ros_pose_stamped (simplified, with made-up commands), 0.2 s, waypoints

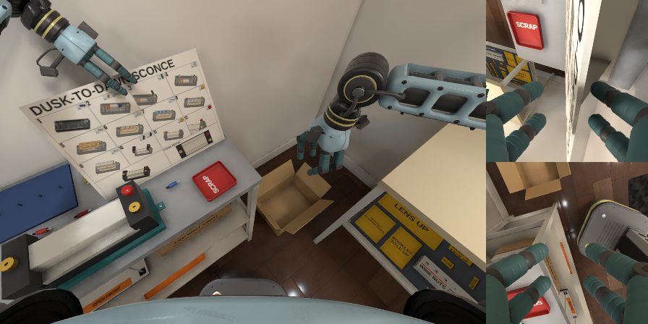R 413 -173 952, -4 10 -99, -94 -34 0, 34, tips 19 -25 131, 19 25 131, -19 25 131, -19 -25 130. L 574 297 1065, 2 -54 -84, 74 57 -35, 43, tips 19 30 131, 19 -30 131, -19 -29 131, -19 30 130. Base. Head 0 55. Camera 126 1 1363, 57 0 -82, 0 -100 0
right_pose: {position: {x: 0.4130, y: -0.1727, z: 0.9522}, orientation: {x: -0.819, y: 0.572, z: 0.043, w: 0.030}}
right_gripper: {position: 0.0337}
right_thumb: {thumb_x: 0.0188, thumb_y: -0.0249, thumb_z: 0.1308}
right_index: {index_x: 0.0186, index_y: 0.0250, index_z: 0.1307}
right_middle: {middle_x: -0.0186, middle_y: 0.0247, middle_z: 0.1309}
right_ring: {ring_x: -0.0186, ring_y: -0.0247, ring_z: 0.1305}
left_pose: {position: {x: 0.5737, y: 0.2973, z: 1.0651}, orientation: {x: 0.388, y: 0.877, z: -0.254, w: 0.123}}
left_gripper: {position: 0.0433}
left_thumb: {thumb_x: 0.0186, thumb_y: 0.0298, thumb_z: 0.1306}
left_index: {index_x: 0.0186, index_y: -0.0297, index_z: 0.1307}
left_middle: {middle_x: -0.0186, middle_y: -0.0293, middle_z: 0.1309}
left_ring: {ring_x: -0.0186, ring_y: 0.0303, ring_z: 0.1304}
base: {forward: 0.0000, left: 0.0000, turn_left: 0.000}
head: {pan: 0.001, tilt: 0.961}

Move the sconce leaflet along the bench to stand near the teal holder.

right_pose: {position: {x: 0.4130, y: -0.1726, z: 0.9522}, orientation: {x: -0.819, y: 0.572, z: 0.043, w: 0.029}}
right_gripper: {position: 0.0335}
right_thumb: {thumb_x: 0.0190, thumb_y: -0.0249, thumb_z: 0.1307}
right_index: {index_x: 0.0186, index_y: 0.0254, index_z: 0.1306}
right_middle: {middle_x: -0.0186, middle_y: 0.0243, middle_z: 0.1305}
right_ring: {ring_x: -0.0186, ring_y: -0.0251, ring_z: 0.1306}
left_pose: {position: {x: 0.5762, y: 0.2989, z: 1.0728}, orientation: {x: 0.388, y: 0.878, z: -0.252, w: 0.124}}
left_gripper: {position: 0.0436}
left_thumb: {thumb_x: 0.0186, thumb_y: 0.0299, thumb_z: 0.1304}
left_index: {index_x: 0.0186, index_y: -0.0302, index_z: 0.1306}
left_middle: {middle_x: -0.0186, middle_y: -0.0292, middle_z: 0.1310}
left_ring: {ring_x: -0.0186, ring_y: 0.0298, ring_z: 0.1303}
base: {forward: 0.0001, left: 0.0000, turn_left: 0.000}
